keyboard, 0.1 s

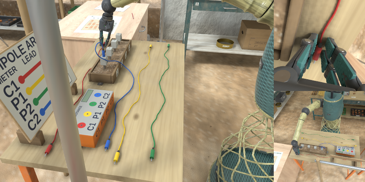R -202 584 1392, -20 98 2, -98 -20 9, 20. Camera 606, 0 56 83, 100 0 0

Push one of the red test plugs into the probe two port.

> x20
